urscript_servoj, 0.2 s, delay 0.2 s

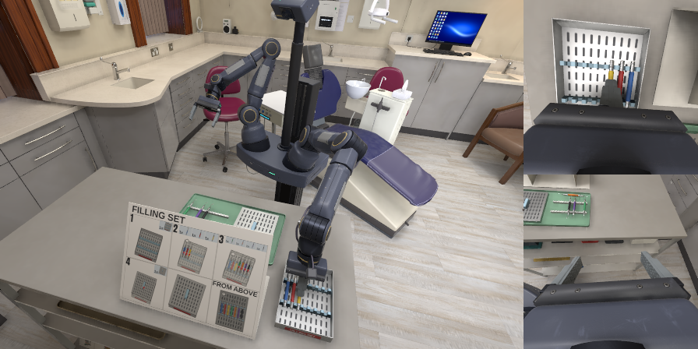R joints 39 -34 -6 141 42 43 75, 297 -302 234, 74 20 -64, 38 -91 15, 110. L joints 36 53 23 56 135 -53 17, 631 492 39, 27 11 -96, 40 -91 1, 0. Torso joints 536. Base. Camera 1024 601 758, -65 -47 -60, -61 79 5
servoj([0.6857, -0.5960, -0.1133, 2.4555, 0.7343, 0.7558, 1.3090]) # right
rq_move(0) # right
servoj([0.6215, 0.9335, 0.4056, 0.9726, 2.3585, -0.9240, 0.2974]) # left
rq_move(255) # left
set_torso([0.536])
set_base([0.000, 0.000, 0.0000])

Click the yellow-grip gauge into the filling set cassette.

servoj([0.6857, -0.5949, -0.1082, 2.4548, 0.7348, 0.7532, 1.3128]) # right
servoj([0.6267, 0.9611, 0.3993, 0.9703, 2.3486, -0.8987, 0.3026]) # left
set_base([0.000, 0.000, -0.0002])
